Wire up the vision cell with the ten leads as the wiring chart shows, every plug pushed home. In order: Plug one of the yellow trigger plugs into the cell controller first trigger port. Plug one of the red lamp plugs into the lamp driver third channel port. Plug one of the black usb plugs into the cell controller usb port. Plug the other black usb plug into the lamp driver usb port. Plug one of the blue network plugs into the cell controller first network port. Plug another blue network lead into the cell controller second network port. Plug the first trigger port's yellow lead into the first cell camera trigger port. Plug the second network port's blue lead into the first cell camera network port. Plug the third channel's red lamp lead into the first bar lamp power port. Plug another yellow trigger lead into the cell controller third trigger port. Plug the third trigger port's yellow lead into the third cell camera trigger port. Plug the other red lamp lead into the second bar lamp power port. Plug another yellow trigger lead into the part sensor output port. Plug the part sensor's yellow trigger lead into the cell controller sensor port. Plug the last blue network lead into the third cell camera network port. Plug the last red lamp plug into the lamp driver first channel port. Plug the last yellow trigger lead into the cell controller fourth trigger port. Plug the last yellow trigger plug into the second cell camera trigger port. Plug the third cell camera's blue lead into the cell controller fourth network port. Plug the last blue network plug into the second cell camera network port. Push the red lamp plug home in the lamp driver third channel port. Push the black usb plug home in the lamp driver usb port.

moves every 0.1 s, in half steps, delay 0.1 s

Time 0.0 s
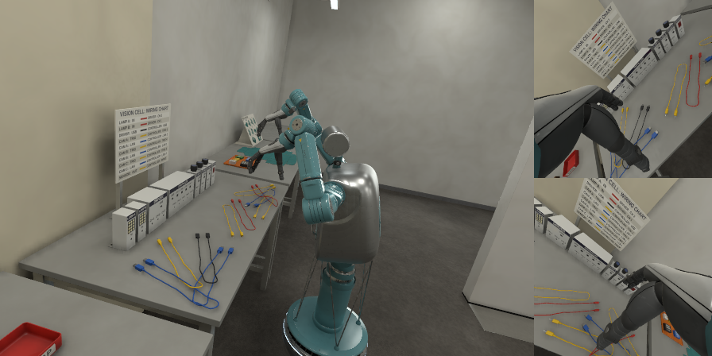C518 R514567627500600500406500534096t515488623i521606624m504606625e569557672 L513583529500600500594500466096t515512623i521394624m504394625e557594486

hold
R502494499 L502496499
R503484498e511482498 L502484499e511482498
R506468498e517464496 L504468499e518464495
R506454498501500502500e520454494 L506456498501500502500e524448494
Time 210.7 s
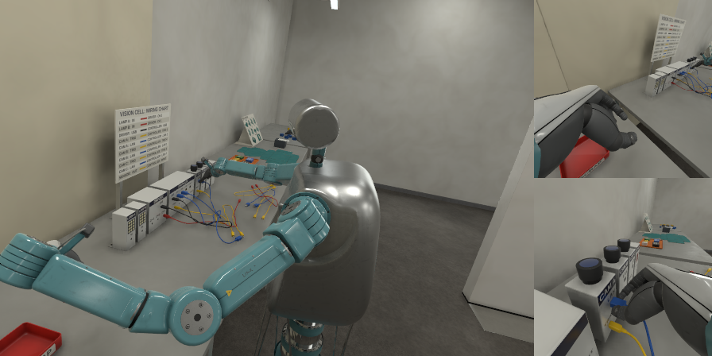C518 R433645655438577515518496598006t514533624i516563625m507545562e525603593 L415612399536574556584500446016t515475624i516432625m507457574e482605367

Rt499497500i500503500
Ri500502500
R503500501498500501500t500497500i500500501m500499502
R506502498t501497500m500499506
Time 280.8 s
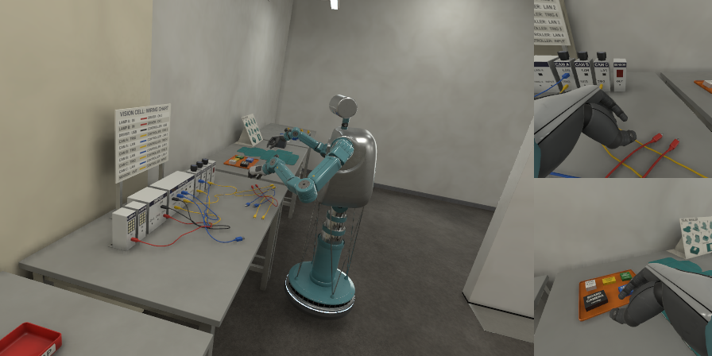C518 R524625835447575459438500579011t515528624i515566625m506543574e633617826 L503645698496574567600500507012t515472625i515434625m506457574e566620602

R512484492500462500500 L505550554498482501500e507548565
R509480492500462500500 L501542535498490501500
R509482492500462500500 L499530520
R511482491498462501500 L498516508
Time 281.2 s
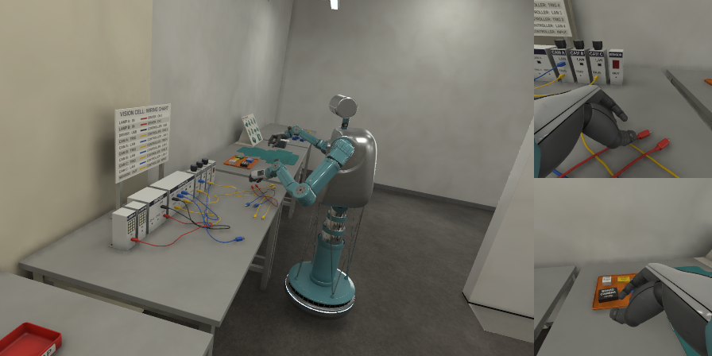C518 R527622833461575447419500559011t515528624i515566625m506543574e633611829 L504655708488574566598500517012t515472625i515434625m506457574e567631616

R510482489498462501500
R510484489500462500500
R510484489499462498500
R511482491500462500500
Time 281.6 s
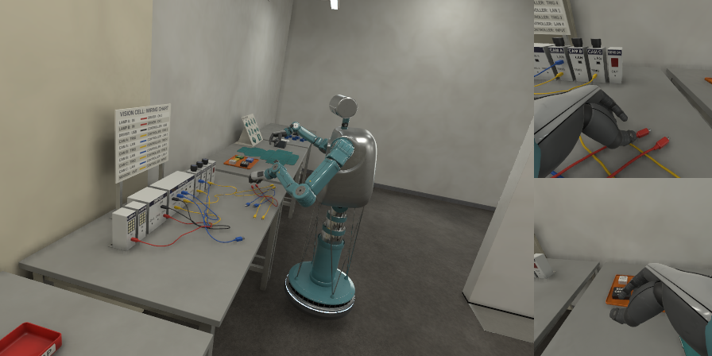C518 R530618830477574437406500534011t515528624i515566625m506543574e629609830 L504656709489574566599500517012t515472625i515434625m506457574e567632617

R510482489500462500500
R508484490500462500500
R508484490500464500500
R508486490500468500500
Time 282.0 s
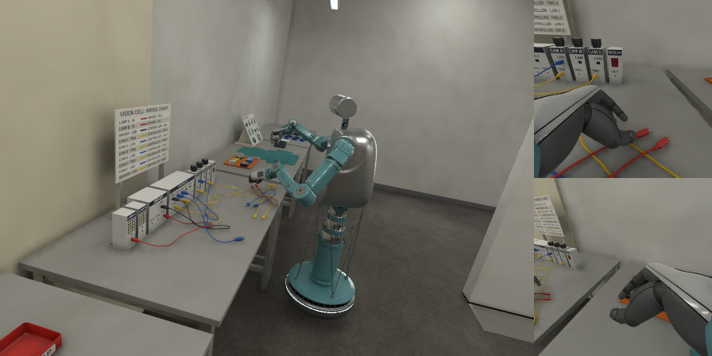C518 R532614828495574433400499507011t515528624i515566625m506543574e620606830 L504656709488574566599500517012t515472625i515434625m506457574e567632617

R507488493500474500500
R506492494502480499500
R502494496502486499500
R501496497
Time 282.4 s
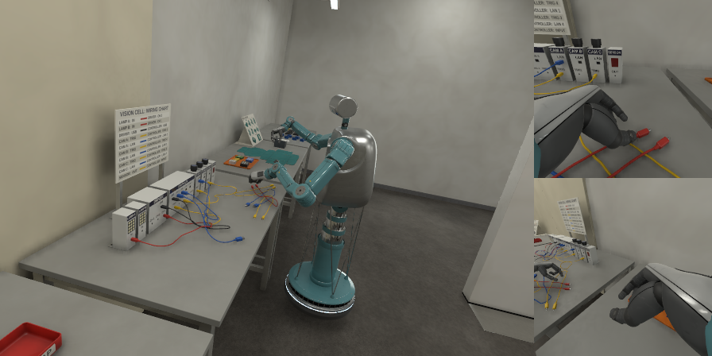C518 R534612826507575434401499489011t515528624i515566625m506543574e613603830 L504656709489574566599500517012t515472625i515434625m506457574e567632617

hold
hold
hold
L499504510500496500500
L497508521500494500500
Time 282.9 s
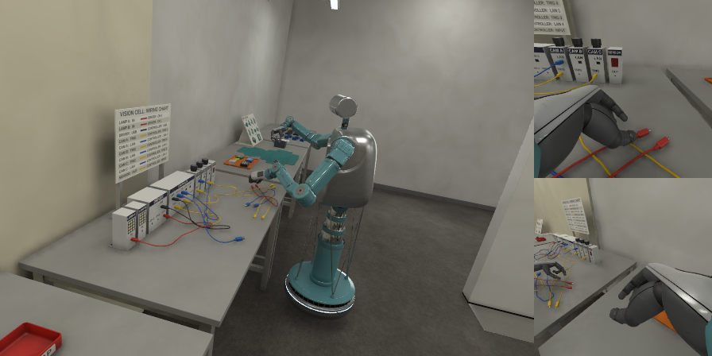C518 R535612826508575434401500487011t515528624i515566625m506543574e612602830 L504656709489574566599500517012t515472625i515434625m506457574e567632617

L496512531500494500500
L494516535500492500500
L496524531500492500500
L498530526
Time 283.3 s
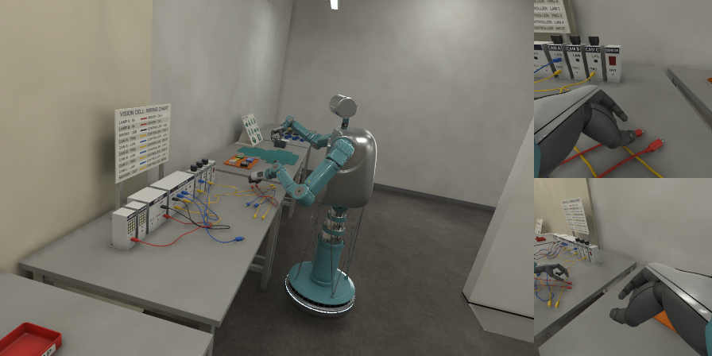C518 R534612826508575434401500487011t515528624i515566625m506543574e612602830 L503658715485574565598500522012t515472625i515434625m506457574e567635624

L498532516500498500500
L500530507
L501522502
L500514500
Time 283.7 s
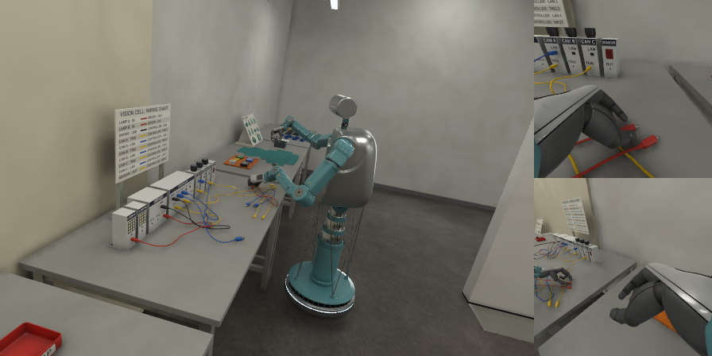C518 R534612826508575434401500487011t515528624i515566625m506543574e612602830 L502665718484575565597500524012t515472625i515434625m506457574e569638629

hold
L500504500
Lt499497500i500503500
Lt500495500i501505500
hold
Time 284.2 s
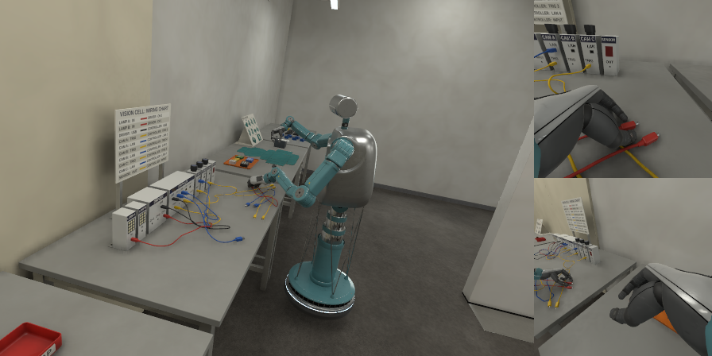C518 R535612826508575434401500487011t515528624i515566625m506543574e612602830 L502666718484574565597500524012t516472625i515434625m506457574e570639629

Li500503500
Lt500487496i502512496m500500499
Lt501476491i504523491m500500497
Lt502469486i505529486
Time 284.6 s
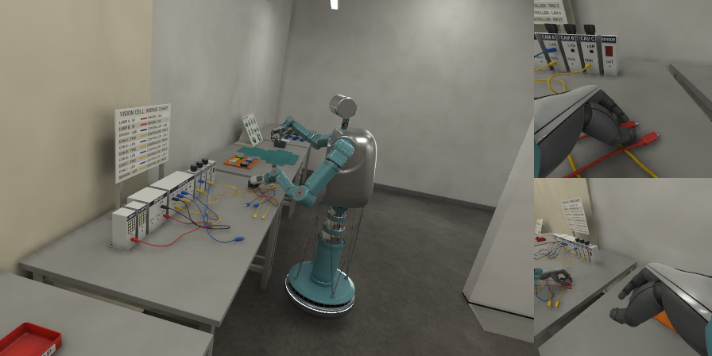C518 R535612826508575434401500487011t515528624i515566625m506543574e612602830 L503666718484574565597500524006t516468625i516439625m506457574e570639629

Lt502476490i503523489m500500497
Lt501484494i499516493m500500497
Lm500500497
L500500500t502486495i502514495m500500497
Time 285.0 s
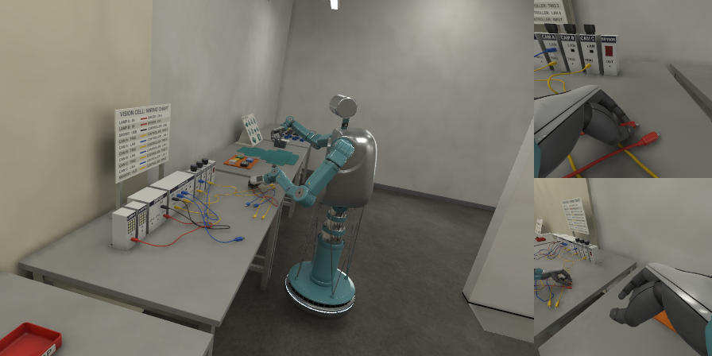C518 R534612826508575434401500487011t515528624i515566625m506543574e612602830 L502667718484574565597500524000t516464623i516443624m506457570e570639629

L500494500t501487495i502513495m500500497
L500488500t501487496m500500497e492494496
L500478500m500500497e489492495
L500470500m500500497e489492498
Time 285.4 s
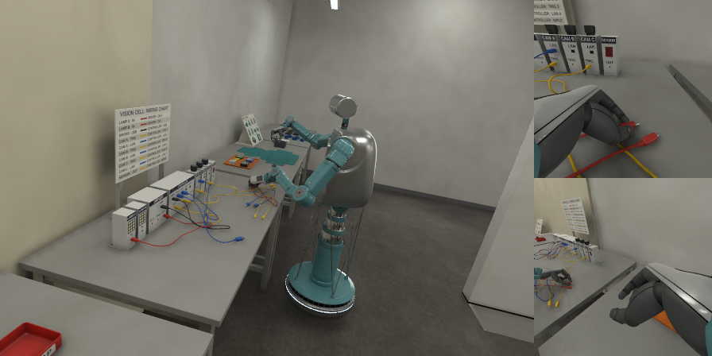C518 R534612826508575434401500487011t515528624i515566625m506543574e612602830 L503665718484574565597500524000t516464623i516442625m506456567e569638629

L498460501e487492499
L500458500e487490499
L500462500i502513495m500499499e488490500
L500472500e491492501
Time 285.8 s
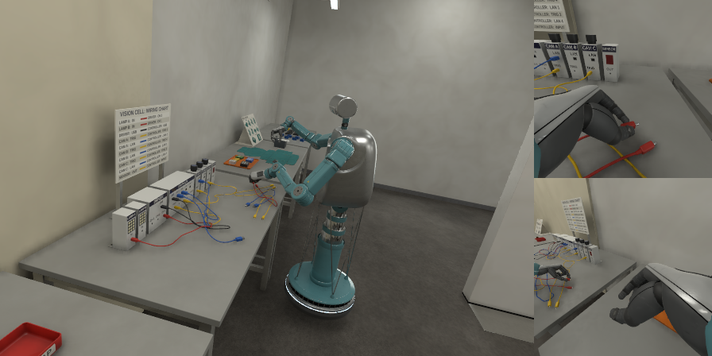C518 R534612826508575434401500487011t515528624i515566625m506543574e612602830 L503658718484574565597500524000t516464624i516443625m506456564e567636628

L500486500e496498501
Le497500499
hold
hold
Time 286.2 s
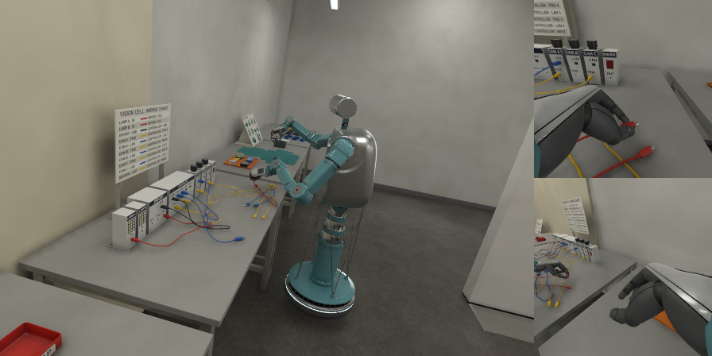C518 R534612826508575434401500487011t515528624i515566625m506543574e612602830 L503654718484574565597500524000t516464624i516443625m506455563e565635628

hold
hold
L502496482500498500500
L508490461500494500500
L514486441500492500500
